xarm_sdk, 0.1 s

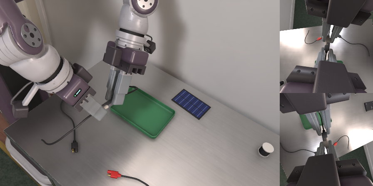R 484 -77 1001, 35 35 -87, 94 -16 31, 16. L 491 -23 1005, 16 -56 -81, -94 17 -30, 16. Camera 723 -283 1427, -35 55 -76, 79 60 7
right.set_servo_cartesian([483.6, -76.9, 1001.2, 160.4, -22.7, 88.4])
right.set_gripper_position(143)
left.set_servo_cartesian([491.2, -23.0, 1004.9, -159.9, -29.9, -110.5])
left.set_gripper_position(142)

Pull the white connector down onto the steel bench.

right.set_servo_cartesian([482.3, -85.3, 1001.4, 160.5, -20.9, 87.8])
right.set_gripper_position(0)
left.set_servo_cartesian([490.8, -22.6, 1004.8, -159.8, -29.9, -110.6])
left.set_gripper_position(0)
